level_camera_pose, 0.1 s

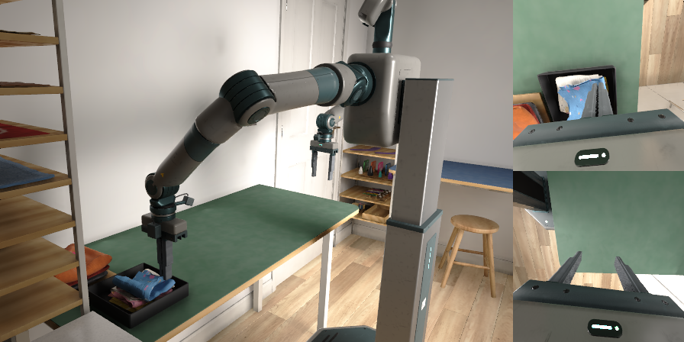R 322 467 1841, 0 100 0, -73 0 68, 80. L -240 547 1010, 0 100 0, 83 -1 -56, 3. Base. Camera 1396, 1 24 97, 100 -2 0
R580617710500600500427500568080 L440637503500600500583499444003 B500500500

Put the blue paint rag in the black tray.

L440637503501600500583499444004
